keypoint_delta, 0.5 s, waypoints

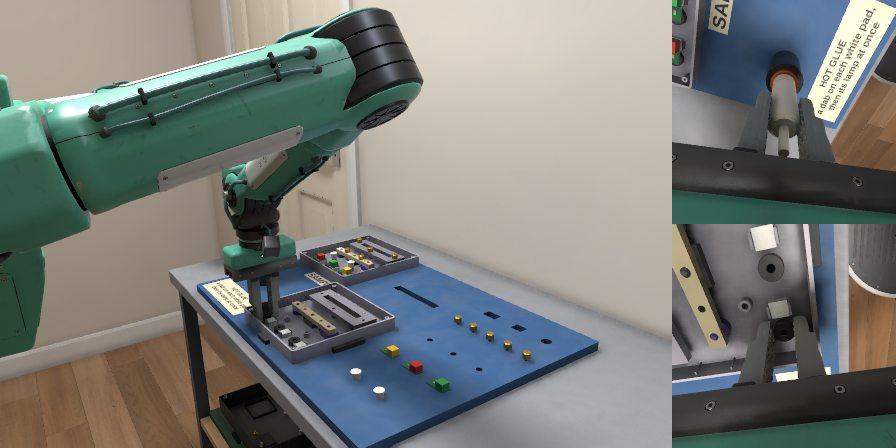R -139 405 871, 0 100 0, -86 0 -51, 18. L -165 302 1046, 1 100 -1, -78 0 -63, 23. Base. Camera 438, -1 28 96, 100 5 0

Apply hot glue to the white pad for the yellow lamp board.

R500503501513500506487500491 L500500500518500515482500486 B500500500
